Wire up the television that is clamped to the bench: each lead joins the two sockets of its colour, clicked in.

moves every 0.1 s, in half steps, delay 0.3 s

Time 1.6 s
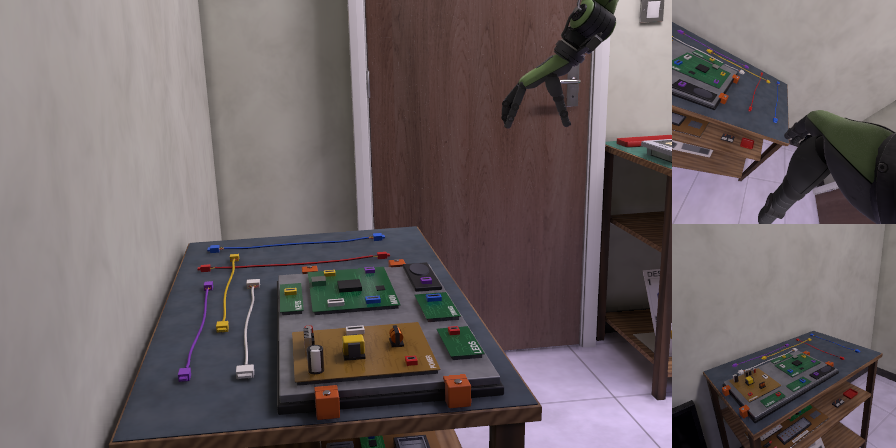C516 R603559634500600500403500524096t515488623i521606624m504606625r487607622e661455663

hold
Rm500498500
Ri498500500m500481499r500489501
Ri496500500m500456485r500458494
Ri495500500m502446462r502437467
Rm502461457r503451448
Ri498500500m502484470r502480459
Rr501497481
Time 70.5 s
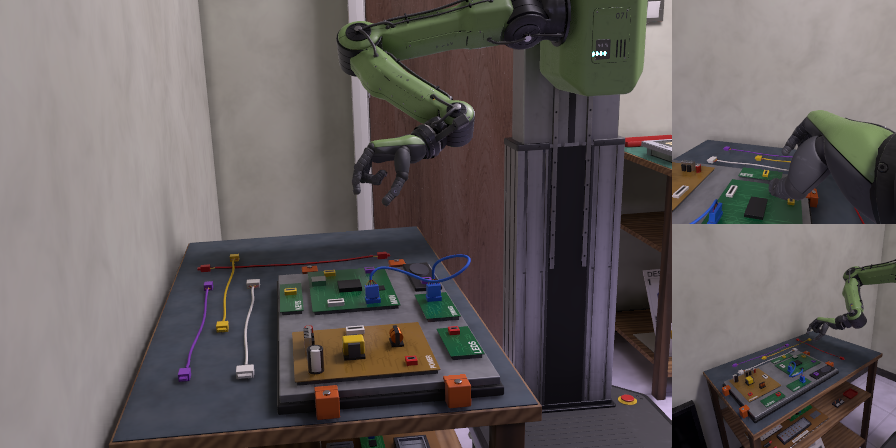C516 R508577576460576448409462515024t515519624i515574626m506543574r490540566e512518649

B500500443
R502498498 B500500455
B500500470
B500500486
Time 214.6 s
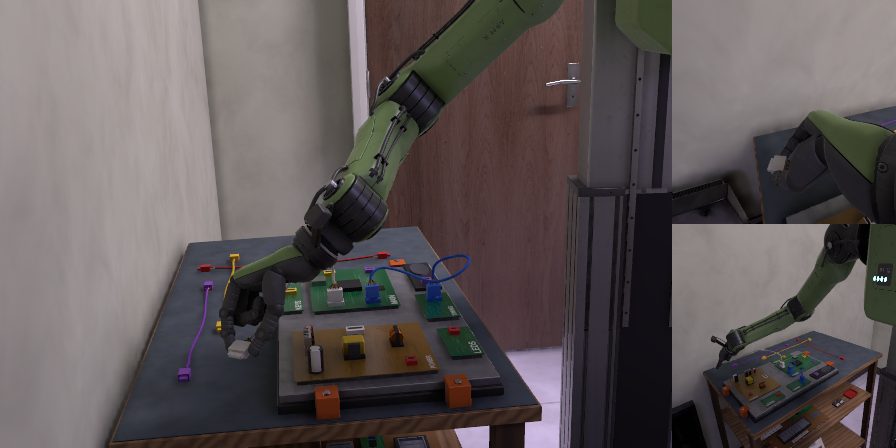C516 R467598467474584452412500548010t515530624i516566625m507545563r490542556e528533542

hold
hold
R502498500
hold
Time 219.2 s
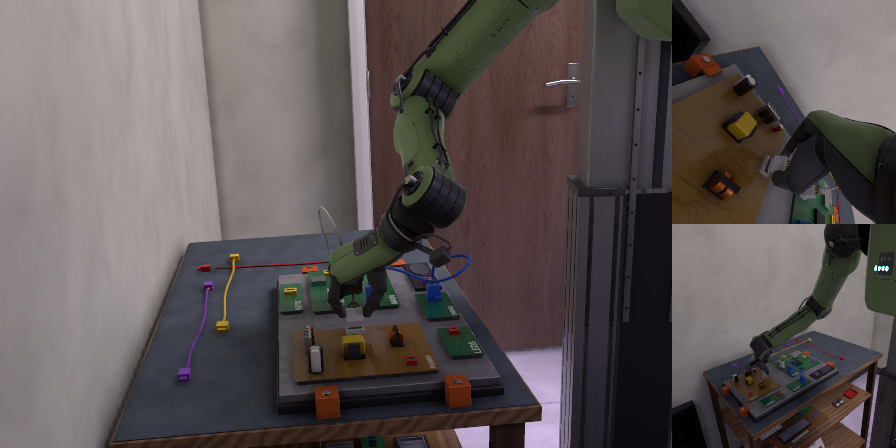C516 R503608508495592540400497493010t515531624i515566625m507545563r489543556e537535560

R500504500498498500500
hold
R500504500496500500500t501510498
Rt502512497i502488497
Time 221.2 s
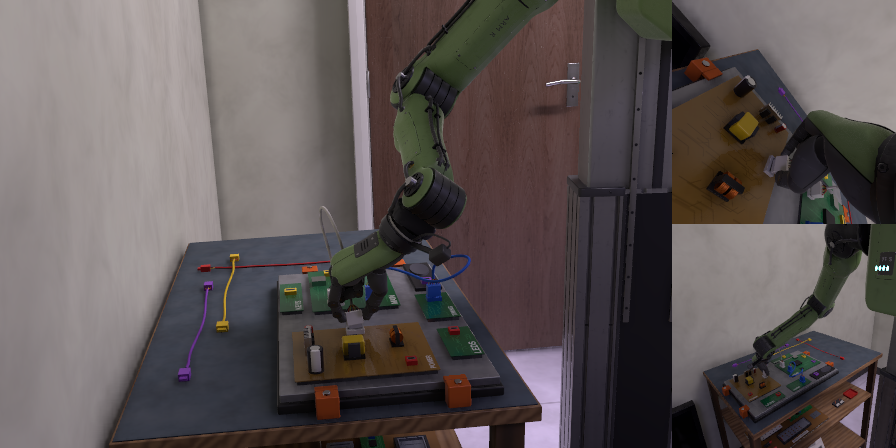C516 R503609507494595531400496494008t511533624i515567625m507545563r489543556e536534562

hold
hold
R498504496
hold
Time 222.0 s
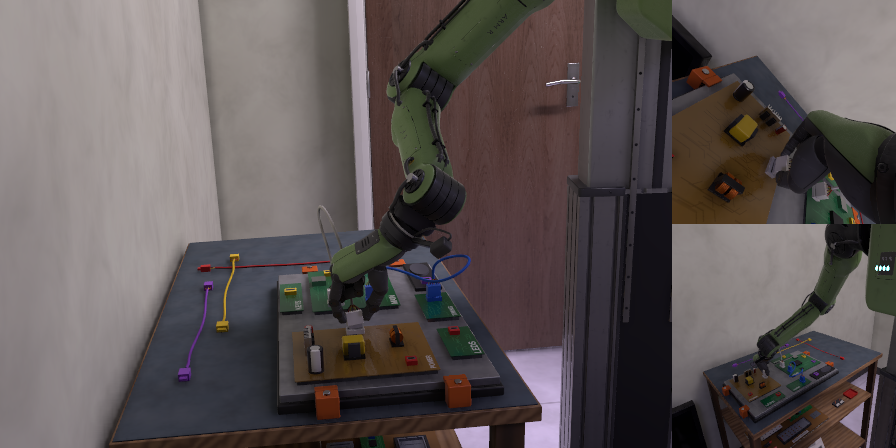C516 R504609507493597525400495493008t510533623i515567625m507545563r489543556e535532564

R499502494482514502500
R499502494482512502500
R501502494484508500500i503483495
R501502494486506500500t508515496
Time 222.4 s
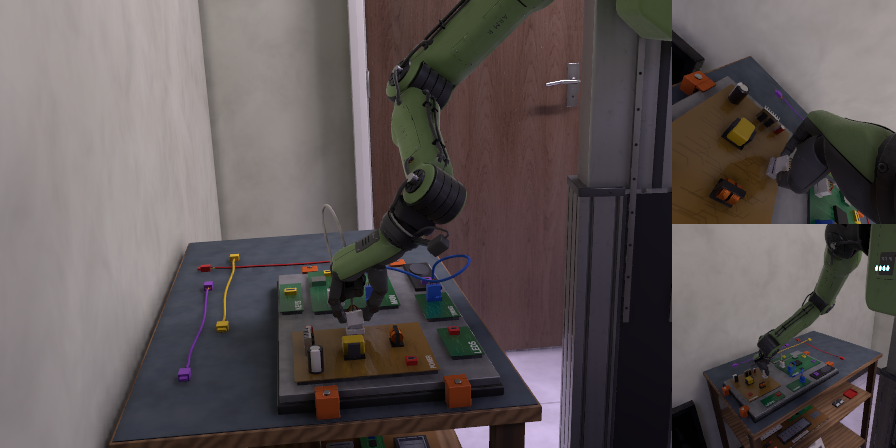C516 R504609507493598520400493500008t509533623i515567625m507545563r489543556e535532565

R499502494488502499500
R499502494492496499500
R498502496496490498500
R498502498498486498500
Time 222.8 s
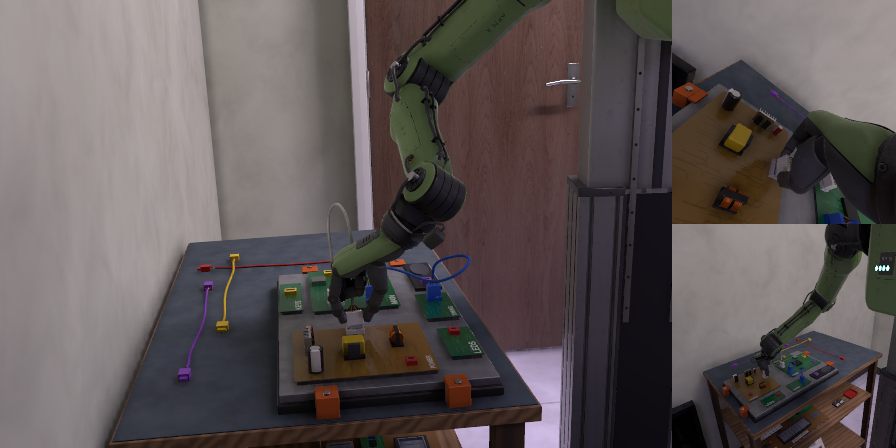C516 R504609506493599509401492508008t508533623i515566625m507545563r489543556e534529567

R498502498500486498500
R498502496500490498500
hold
R498502496
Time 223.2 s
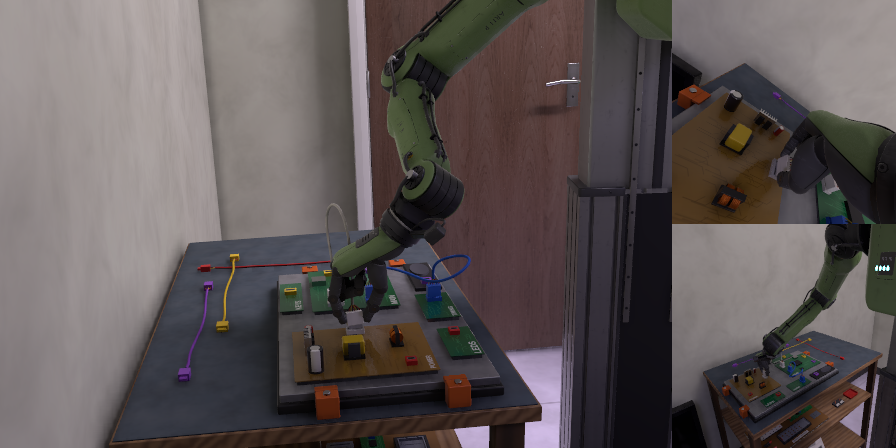C516 R504609507494600507400493501008t509533623i515566625m507545563r489543556e533527568

hold
Rt507517495i503481495
R499502494502500500500t507518494i503480494
R499502494506500501500t507519494
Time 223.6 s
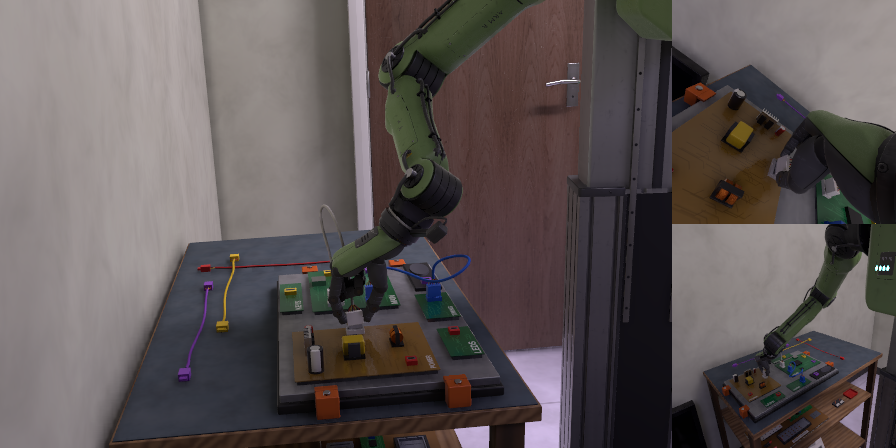C516 R504609507494600508400494498008t510533623i515566625m507545563r489543556e532526569

R499502494510502501500i503479493
R499504494510502499500
R499504494508506499500
R498504496506506501500
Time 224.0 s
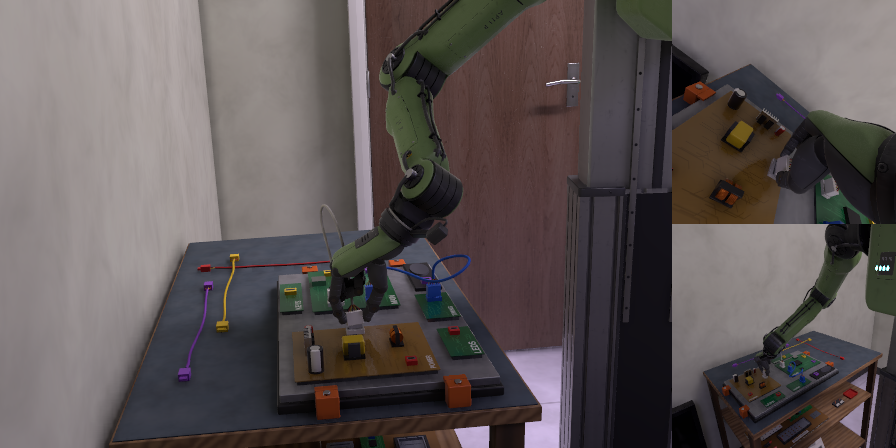C516 R504609507493599510400494498008t510533623i515566625m507545563r489543556e533527568

R498504498502500498500
R500504498500494498500
hold
hold
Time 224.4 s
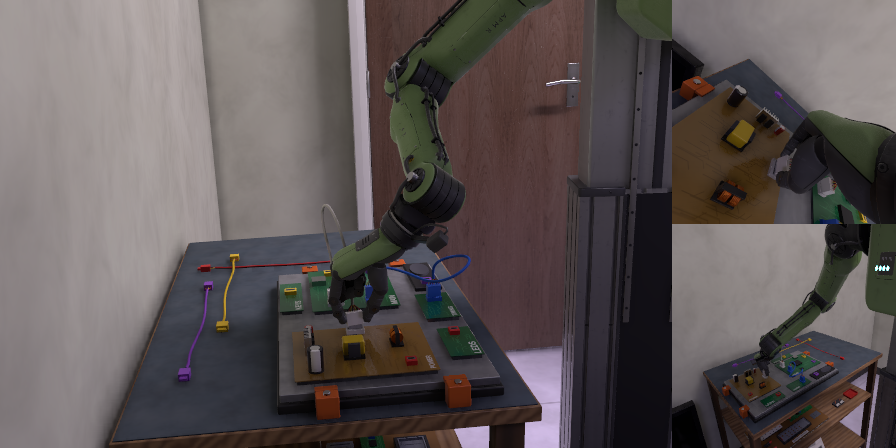C516 R503610507493598517400493501008t510533623i515566625m507545563r489543556e535531565

hold
hold
R498500498
R498498498500502500500
R498496498502502500500
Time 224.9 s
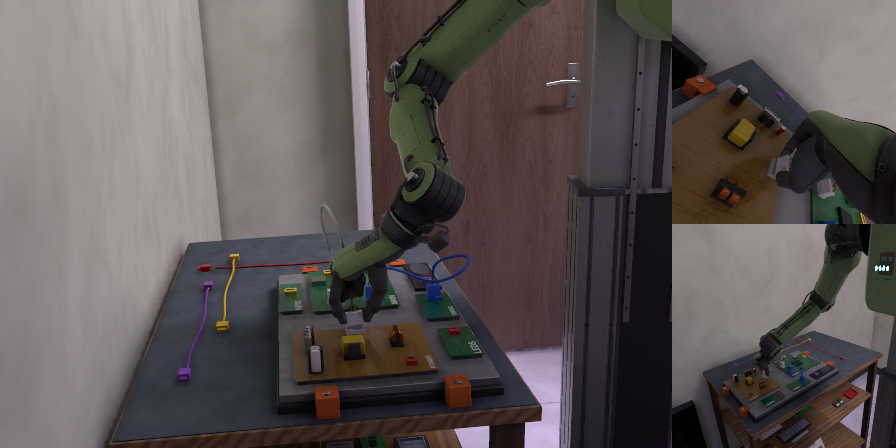C516 R504610507493598517400494498008t510533623i515566625m507545563r489543556e534530566

R500494498502500500500
R500492498502500500500
R498494498502500500500
R498496498502500500500t505517495i503482495
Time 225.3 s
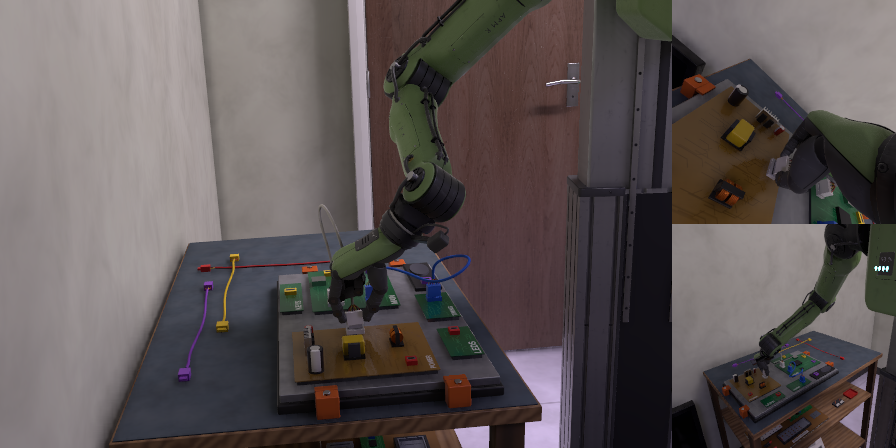C516 R503609507493598518400493498009t511532624i515566625m507545563r489543556e534530566

Rt503511497i502488497
Rt502509498i501490498
hold
R500498500502500500500
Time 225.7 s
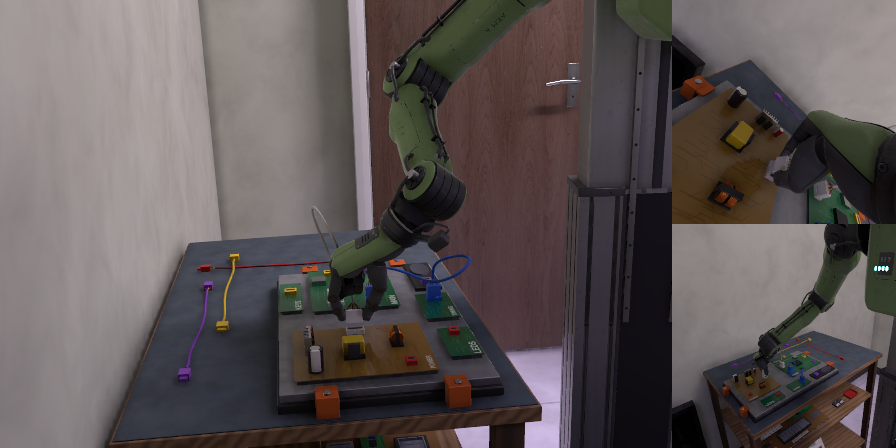C516 R503608506492598519400493498009t514531624i515566625m507545563r489543556e534530565

R502490500506498501500
R502480498512496501500
R504462496520494504500
R505452494526494505500
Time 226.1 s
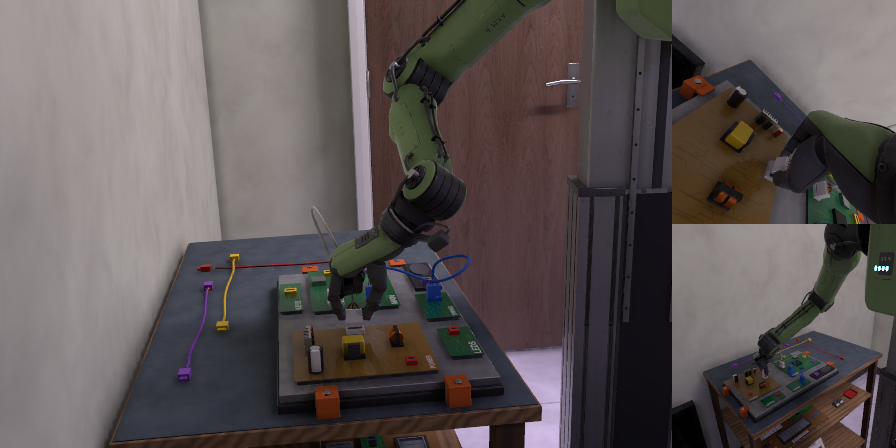C516 R503607507492597521400492497010t514531624i515566626m507545563r489543556e534530565

R503456494522494503500i502490498
R500470496516496502500m500500501
R500484500508498501500
hold
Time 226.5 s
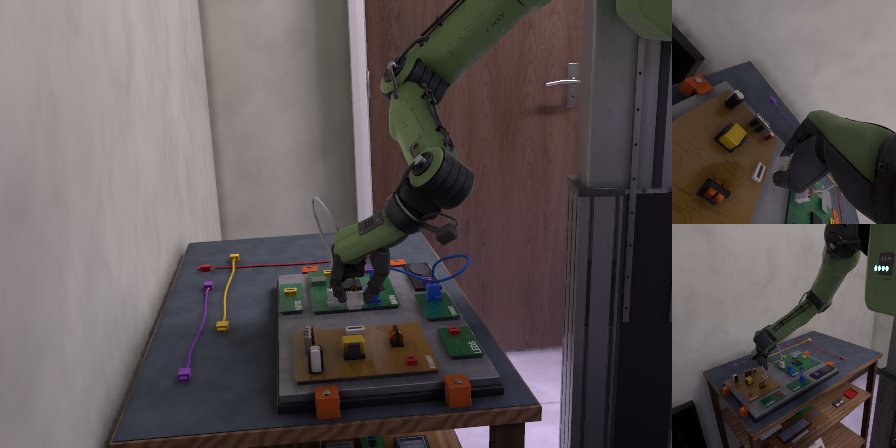C516 R504600506489594533401491493010t514531624i515566626m507545563r489543556e533530563

hold
hold
R502502500
R502510500e502512498
R500526500e502528498
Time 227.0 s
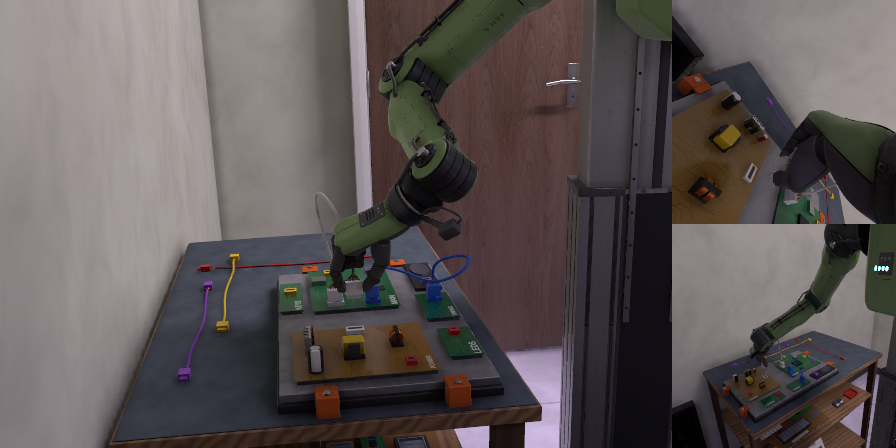C516 R504597506488592538401490491010t514531624i516566626m507545563r489543556e532530561

R500540500e502542498
R500546498e500546498
R500538498e500540498
R502522500e500524498
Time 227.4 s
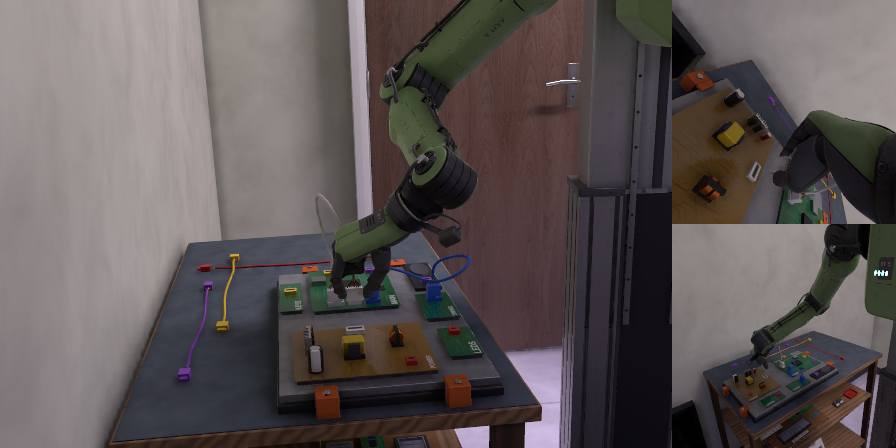C516 R504601506488592538401491491010t514531624i516566626m507545563r489543556e532533561

hold
hold
R500500500
hold
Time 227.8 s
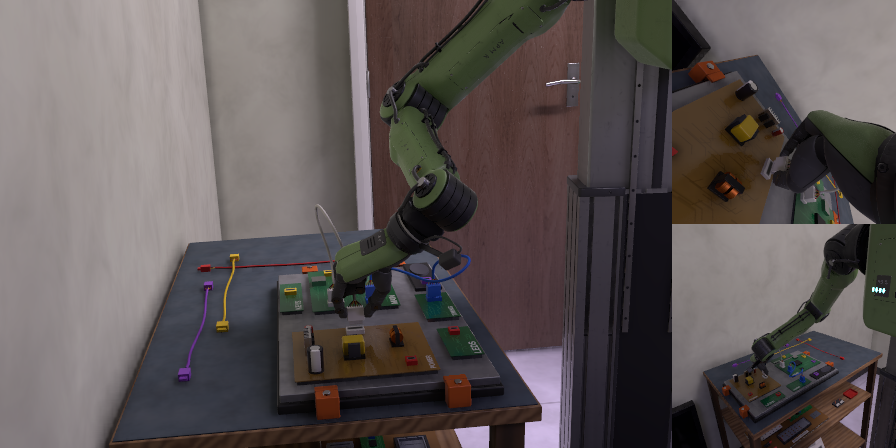C516 R504607506488592538401491491010t514531624i516566626m507545563r489543556e532541561

hold
R500502500
R500504500502502498500
R498506500
R498508500502502498500
R498506498
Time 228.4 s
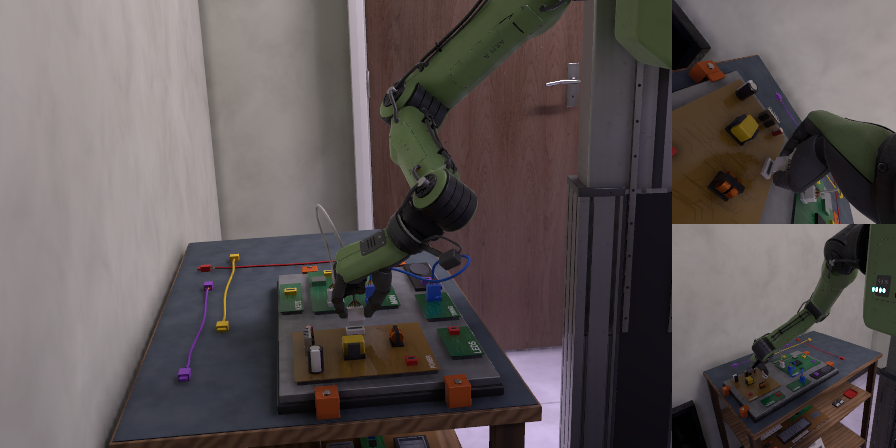C516 R504607506488592538401491491010t514531624i516566626m507545563r489543556e533541561

R500504498500502500500
R500504500498500500500
R500504500498498500500
R500504500500500500500
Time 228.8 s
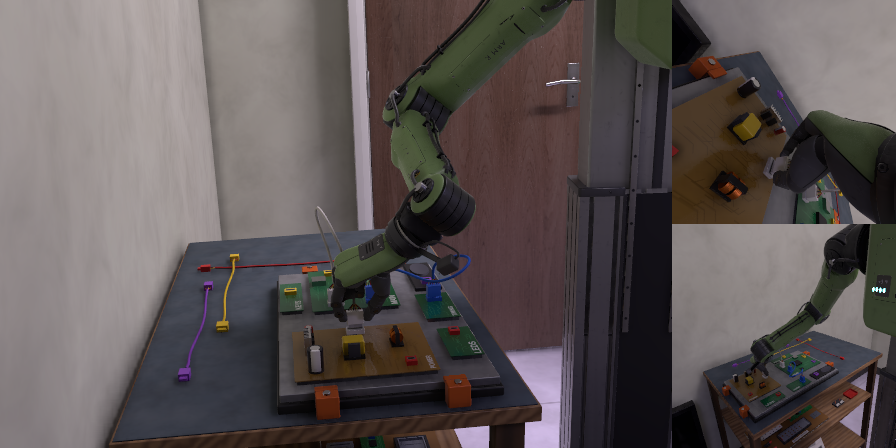C516 R503609506489591540401492492010t513531624i516566626m507545563r489543556e533542560

R500504500500506500500t502512497i501488496m500500499
Rt503514496i502486496
R500504500500500500500t503516495i502484495
R500504500t504518495i503483495
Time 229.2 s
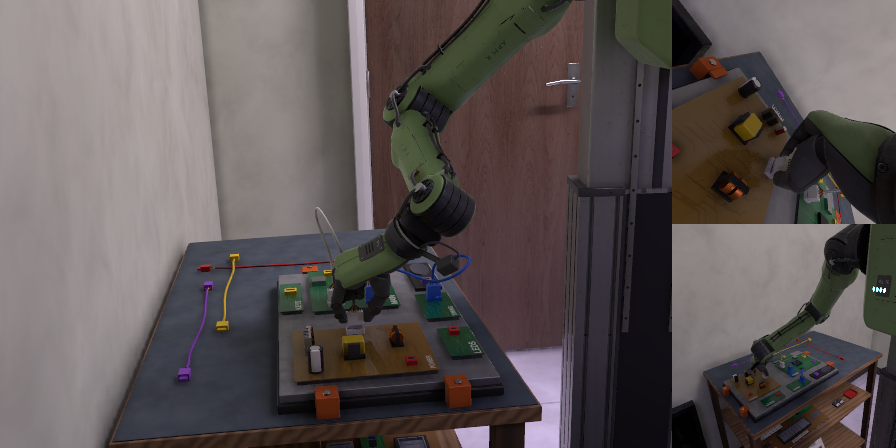C516 R504609506490591539401492492010t513531624i515566626m507545563r489543556e534542560

R500504500500500500500t504520494i503481494
R500504500500502500500i503480493
hold
hold
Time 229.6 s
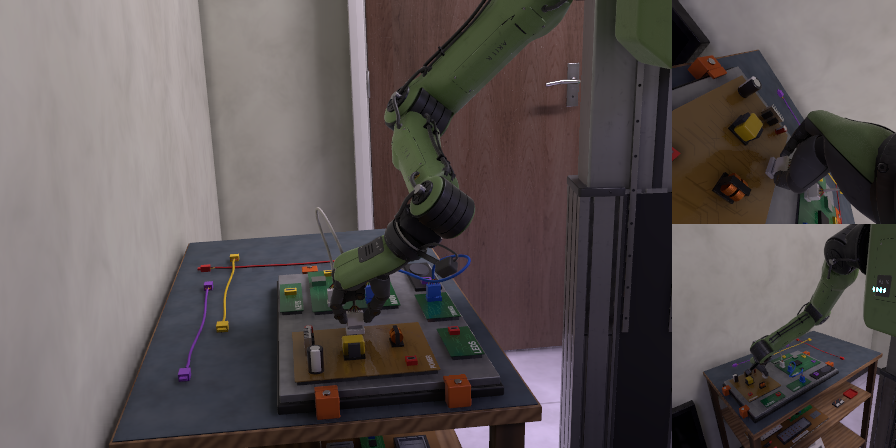C516 R504609506490591539401492493009t513531624i515566626m507545563r489543556e534543560

hold
hold
hold
R500504500500502500500t506530488i505471488m500500501
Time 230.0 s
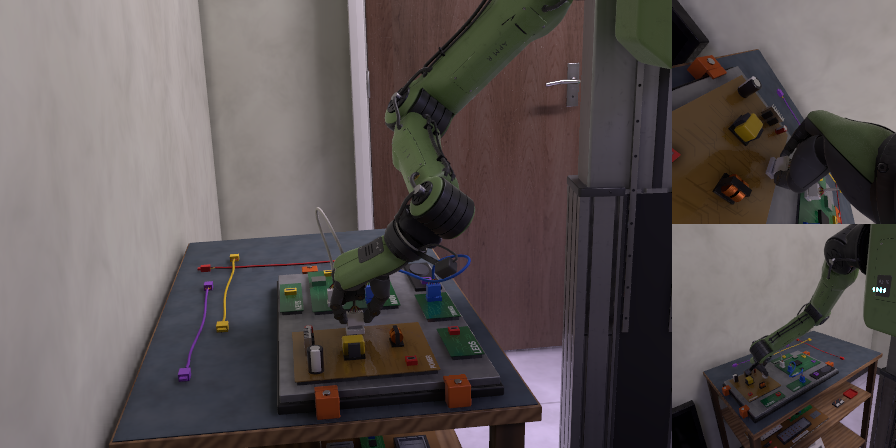C516 R504610506490591539400492494009t512531624i515565625m507545562r489543556e534543559

Rt507538482i507463482
R500504500500502500500t507539481i507462481
R500506500500504500500
R500506500500506500500m500500499
R500508502
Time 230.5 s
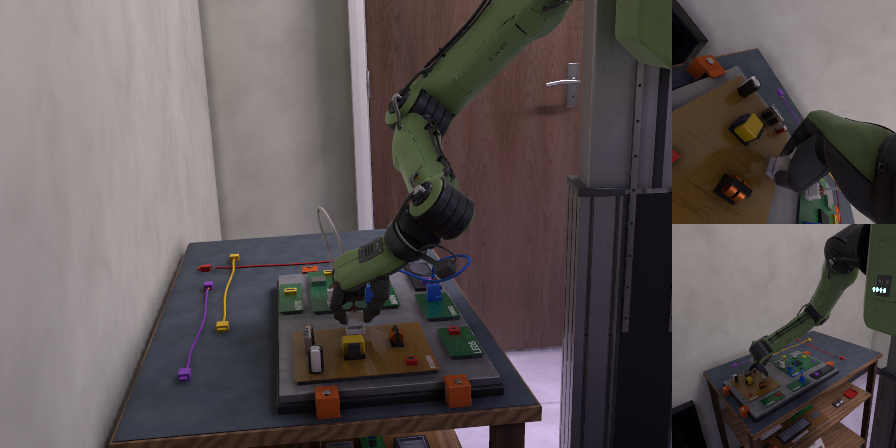C516 R504610506491591540400492495008t512532624i516565625m507545563r489543556e534543559

hold
R502508502500504500500
R502510502500506500500
hold
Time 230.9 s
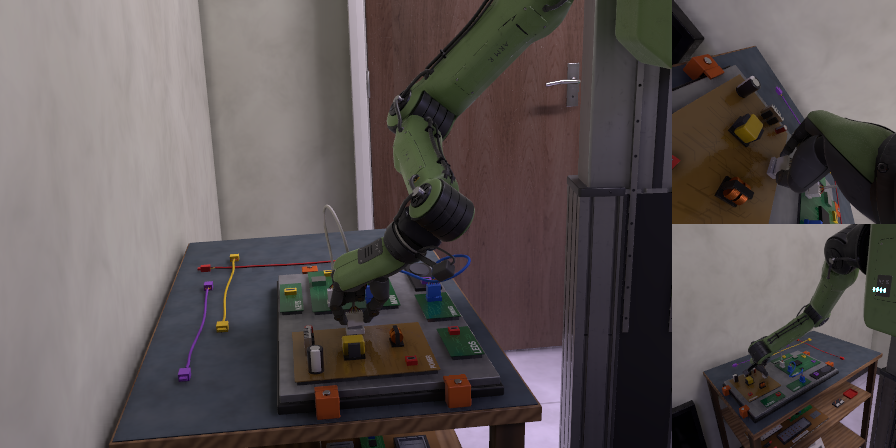C516 R504610506492591540400492498007t510533624i515566625m507545562r489543556e535544558

hold
hold
R502510504496504500500t510539480i508460479
R502512504494506501500
R504512504492504501500i508459479
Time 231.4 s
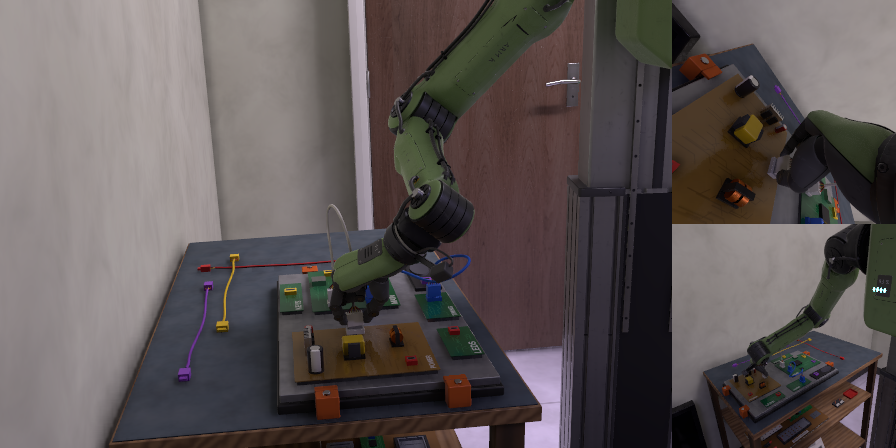C516 R504610506493591540400492501007t510534624i515566625m507545562r489543556e535545557

R503514506492500501500
R501514506494506501500
R499514506496514502500
R500514504498514500500
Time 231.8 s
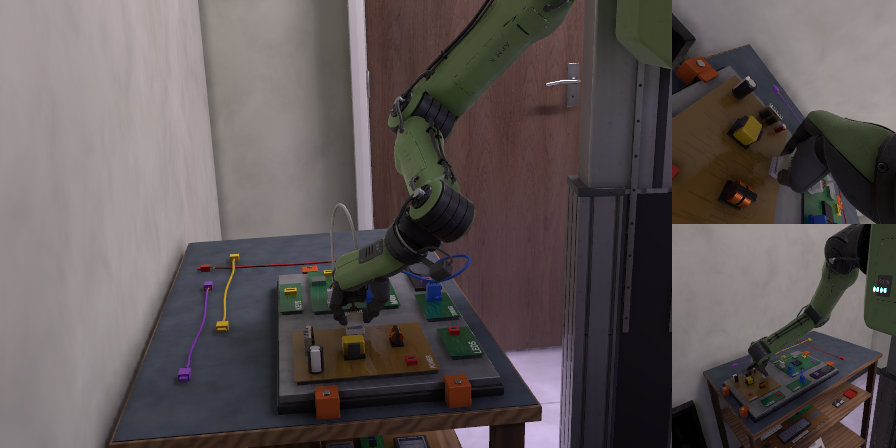C516 R504610505492593536401490504006t509535623i515567626m507545562r489543556e535544558

R501514506
R501514506498496498500
R501514508496490498500
hold
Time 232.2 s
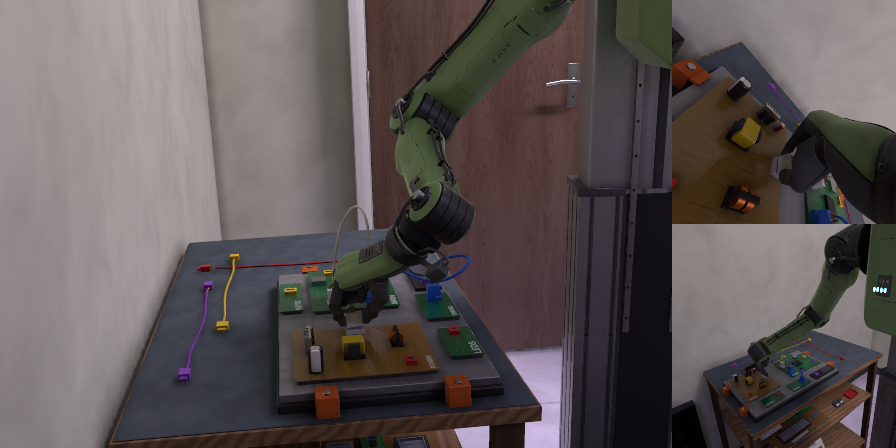C516 R504611505493594534401489511005t507537622i515569626m507545562r489543556e536545557

R501514506500500498500
hold
R499514506500502498500
hold
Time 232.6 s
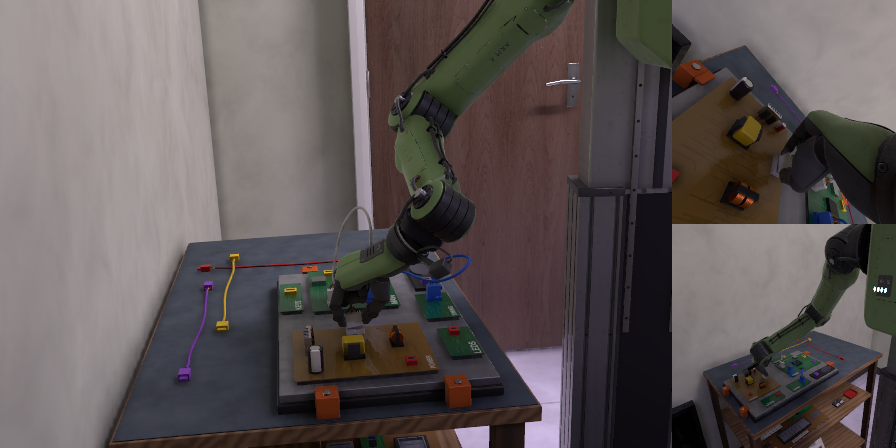C516 R504611506492594533401489506004t507538622i515570626m507545562r489543556e535544559

hold
R501512506496500500500i509454478
R501512508492500501500
R501514508490498501500
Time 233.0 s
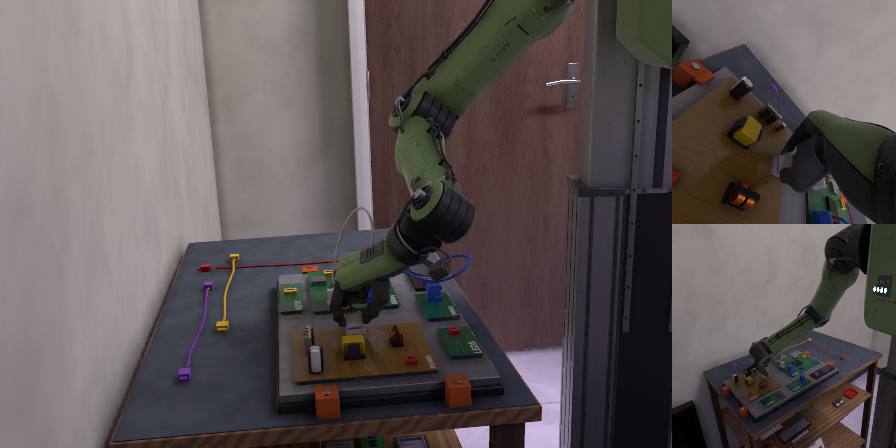C516 R504611506492594533401489508004t507538622i515570626m507545562r489543556e535545558

R503514508490496499500
R503514506492502499500
R502514504496508500500
R502512504498504498500
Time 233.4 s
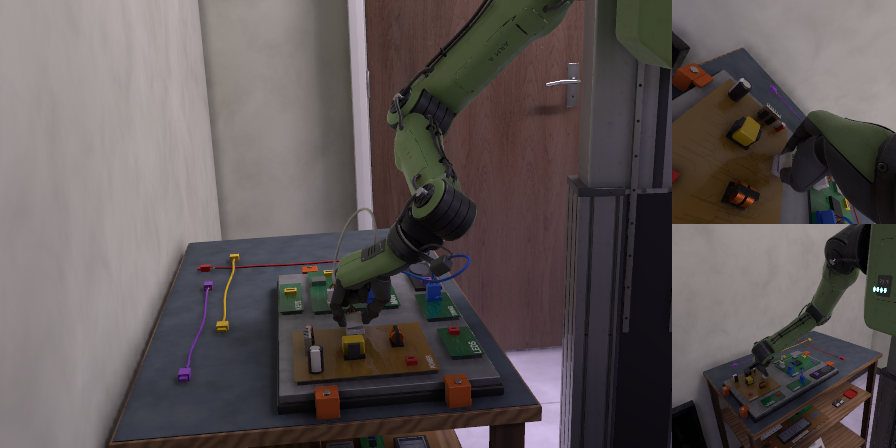C516 R505611506491596527401488507004t508539621i514571626m507545562r489543556e534543561

R501512506498496498500
R501512506
R502512504500500498500
hold
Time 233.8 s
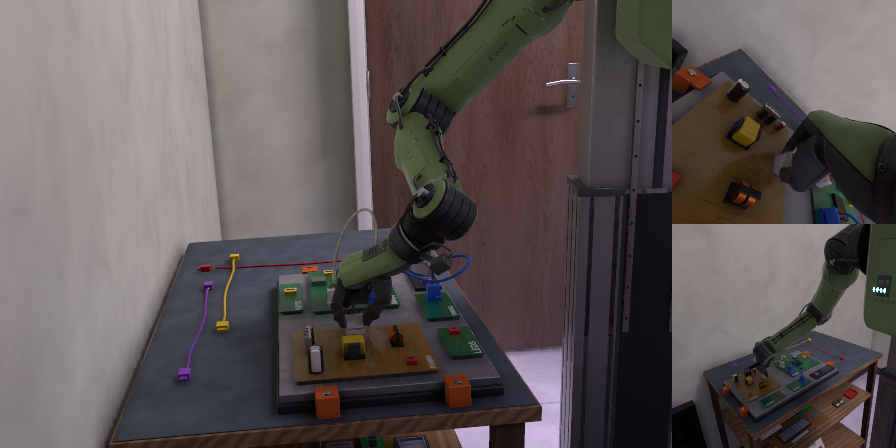C516 R505612506491596525401488508004t508539622i514571626m507545562r489543556e534542562

R502512504500502498500
hold
hold
R498510502t510530485i508456481m500500501
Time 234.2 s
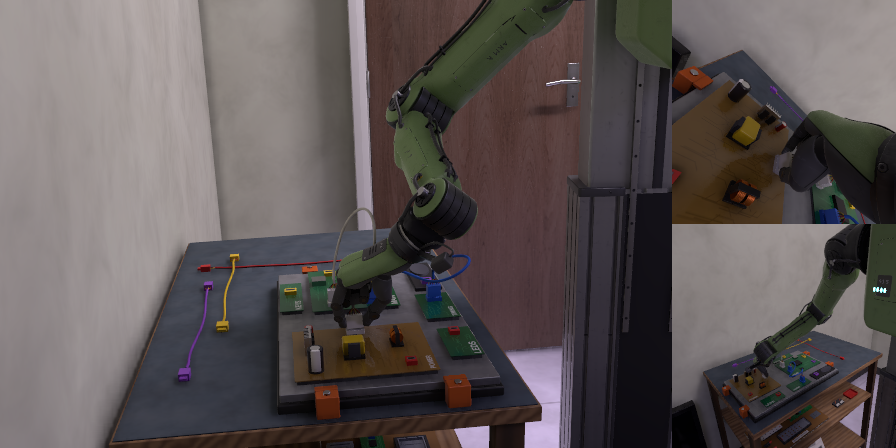C516 R505612506491596525401488508004t508539622i514571626m507545562r489543556e534542562

R494506499502502500500t508511496i504474492m499499505r501498504
R494504499t507488502i501496499m499499506r500500506
R496504500502500498500t506481502i500506499m500498508r500498508
R500500498502500498500t506481502i500509500m500500504r500498508
R502490496504500500500t502488501m500500502r501498507
R503480494506500501500t501496500i500502500m500501503
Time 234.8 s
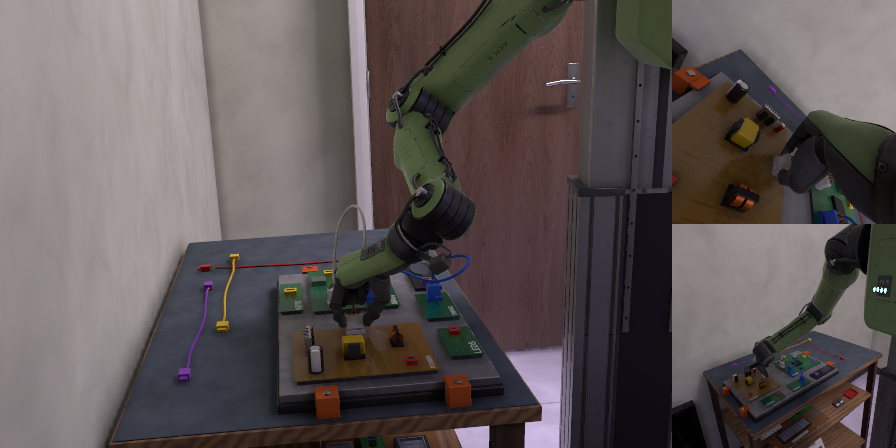C516 R504611506490596527401488509010t512531623i515569625m506544568r490542560e534543561

R503472494510500501500t500501500r500500503
R503458490518502502500i500499500m500500503r500500501
R503442488522500503500r500500499
R506434487516492504500r500500497
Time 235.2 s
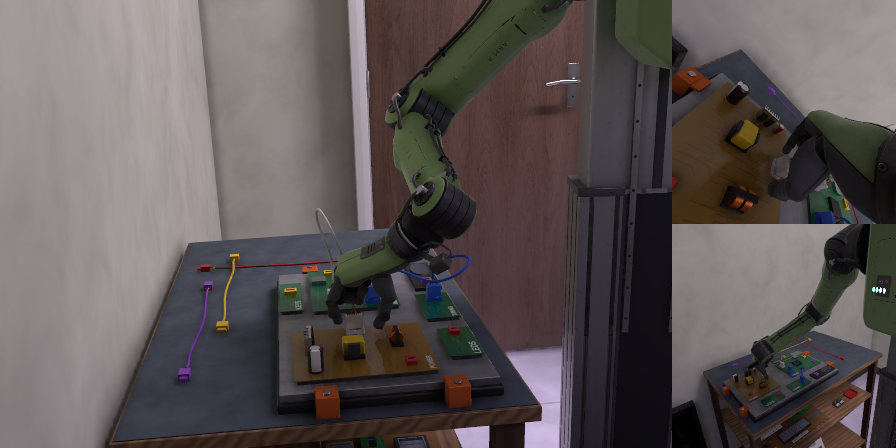C516 R504609505490595530401487508028t515517624i515577625m506544573r490540568e534543559

R505438491507484507500
R502450496499484508500
R502466500495490507500
R502482500
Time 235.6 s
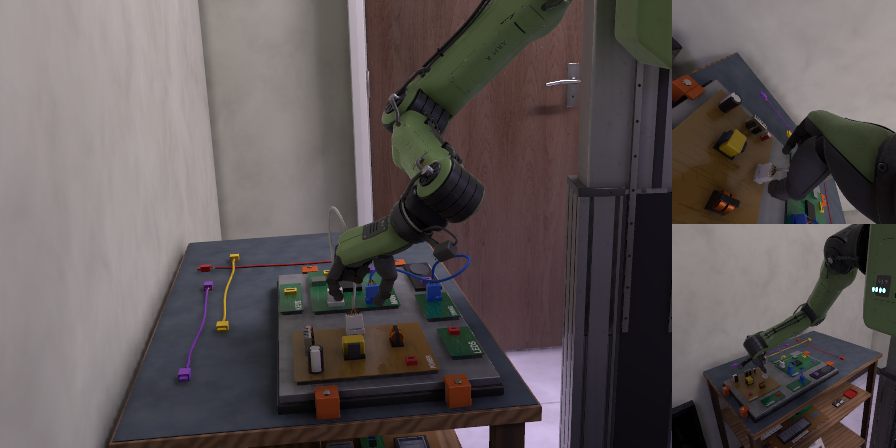C516 R505599503488591540401485505027t515518625i515576625m506543574r490540568e532542555

hold
R500500498500500500500
hold
R498500500t500504500i500496500
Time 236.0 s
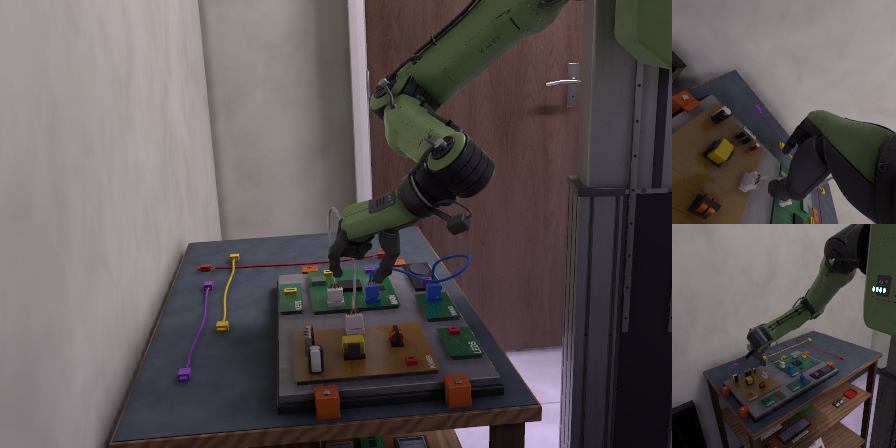C516 R505591503481591538402480498027t515518625i515576625m506543574r490540566e528537557

R483494494504498502500t500506499i501495499m500500499
R459488487509498505500t501519496i502482496m500500497r500501498
R423484487519498508500t500504500i500497500m500501500r500501500
R394480492527500509500t501516496i502485497m500500499r500500498
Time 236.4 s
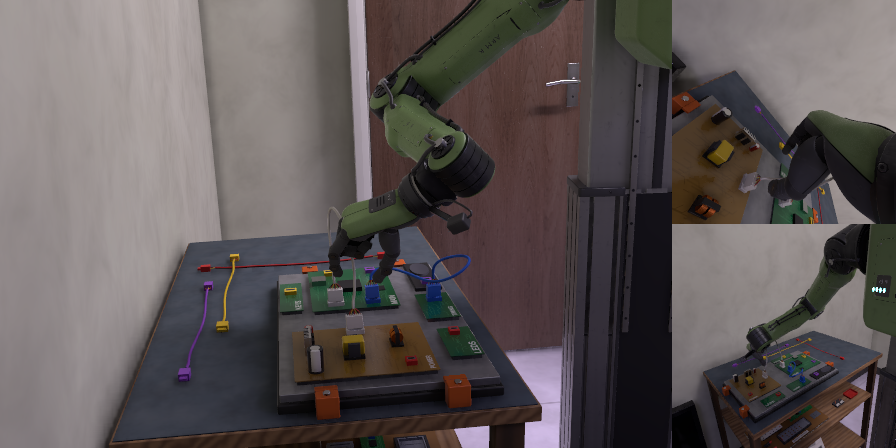C516 R505591502481591538402480498026t515519625i515575625m506543574r490540566e528537557

R379476504531504508500t499492502i499508502m500500502r500500501
R375472516532508506500
R374468524530512503500i498510502
R382466527524514501500
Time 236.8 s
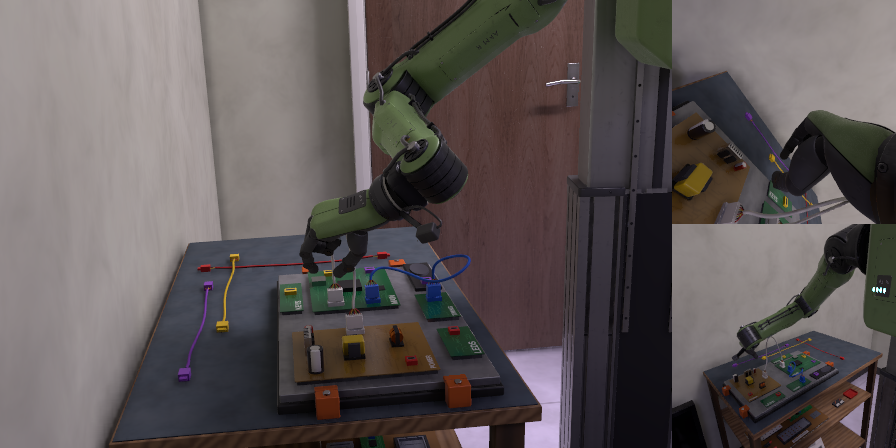C516 R491588501476584548403476494007t516531623i516564624m506544573r490541565e524535552

R407470523516512500500
R439480519510508501500
R470488513
hold
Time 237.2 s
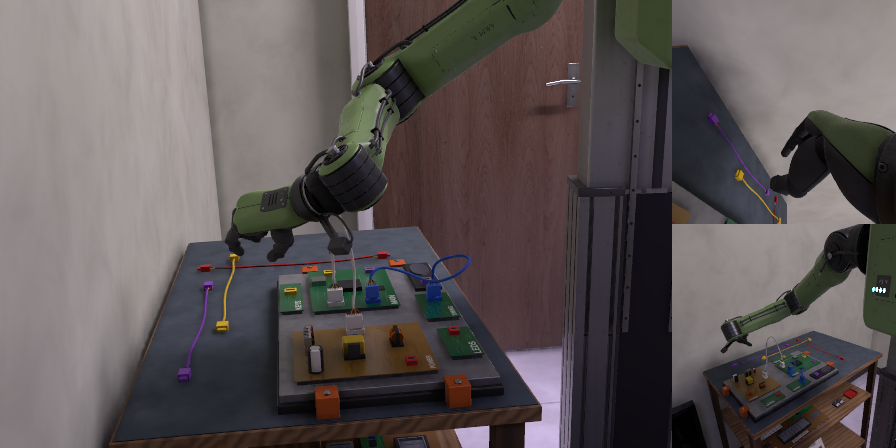C516 R463580506481571568403476498019t515523625i515571625m506544574r490541566e519530541

hold
R500500500500500500500
hold
hold
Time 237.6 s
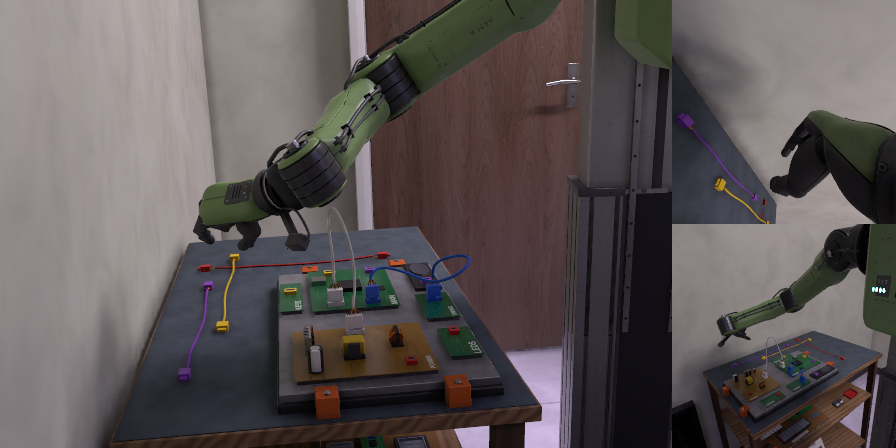C516 R457578508482569570403476499020t515523625i515571625m506544574r490541566e518529540

B499500500
B492500502
B479500506
B464500511
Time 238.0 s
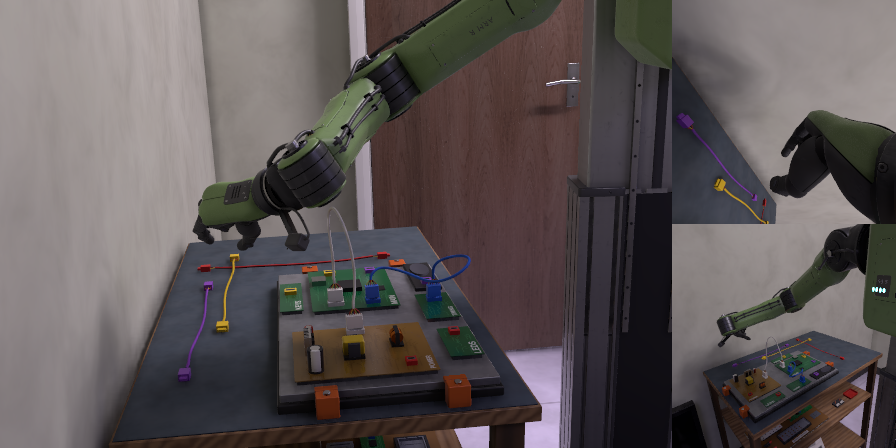C516 R457578508482569570403476500020t515523625i515571625m506544574r490541566e518529540

B451499516
B442499518
B438499519
B438499517
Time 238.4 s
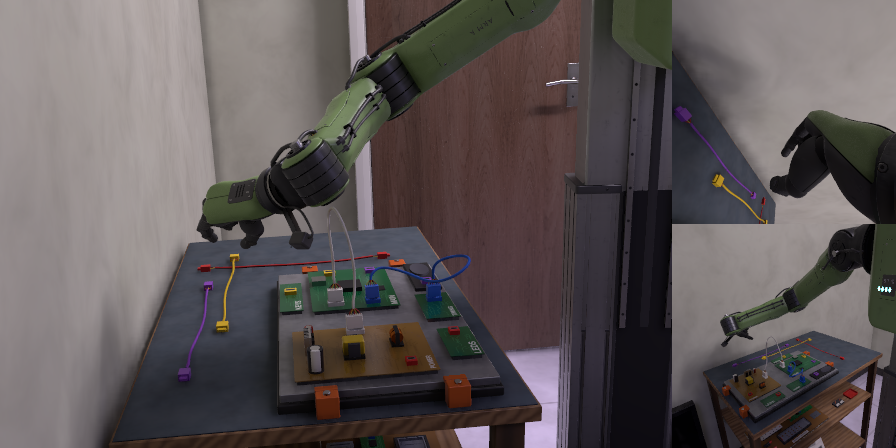C516 R459578515481569570403476498020t515523625i515571625m506544574r490541566e520529550

B442499517
B451499514
B462499511
B476499506
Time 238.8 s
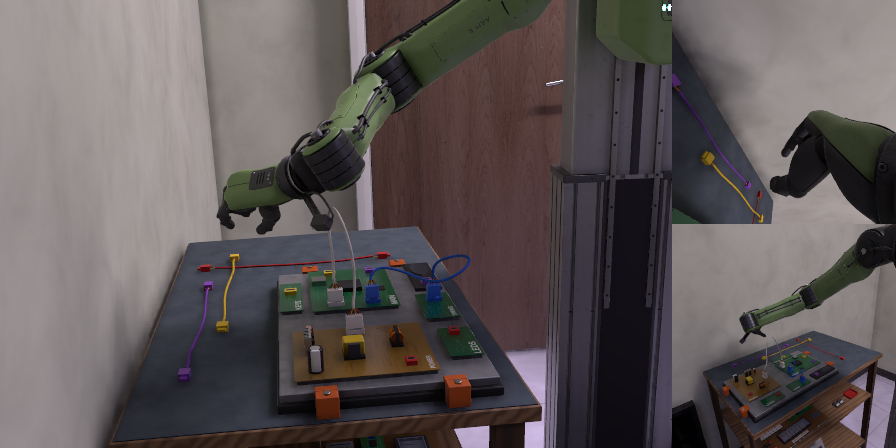C516 R463578532478569569403476493020t515523625i515571625m506544574r490541566e522529570

hold
hold
hold
hold
